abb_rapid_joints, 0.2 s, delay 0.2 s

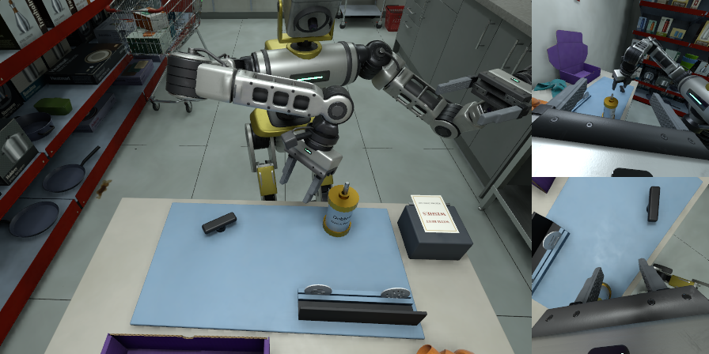R joints 120 22 -107 100 -76 99 128, 430 -125 152, 11 -35 -93, -84 -53 10, 62. L joints 52 40 0 93 -55 89 -37, 436 207 331, 6 -100 -7, -100 -6 -3, 110. Torso joints 295. Base. Camera 873 -277 660, -69 13 -71, 20 98 -2
T_ROB_R: MoveAbsJ [119.5,22.1,-107.1,99.9,-76.5,98.8,128.5], vmax, fine, tool0;
T_ROB_R: g_MoveTo 61.8;
T_ROB_L: MoveAbsJ [51.8,39.8,-0.3,93.1,-55.4,89.0,-37.2], vmax, fine, tool0;
T_ROB_L: g_MoveTo 110.0;
Set_torso [294.5];
Set_base [0.0,0.0,0.0];

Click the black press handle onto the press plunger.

T_ROB_R: MoveAbsJ [120.0,32.2,-118.5,116.5,-88.3,97.3,141.2], vmax, fine, tool0;
T_ROB_R: g_MoveTo 57.3;
Set_base [-0.2,0.0,0.0];
